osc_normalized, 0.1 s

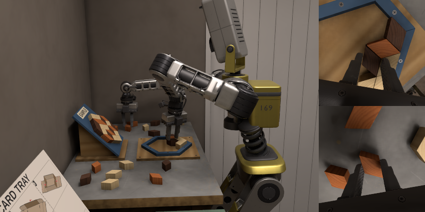R 554 -394 36, 0 0 -100, -100 5 0, 32. L 299 -130 54, 12 -16 -98, -81 -59 0, 35. Base. Camera 240 1313 538, 8 -97 -23, -100 -8 -2

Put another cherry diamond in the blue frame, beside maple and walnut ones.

[-0.003, 0.000, 0.031, 0.000, 0.000, 0.000, 0.48, 0.000, 0.003, 0.022, 0.000, 0.000, 0.000, 0.37, 0.000, 0.000, 0.000]
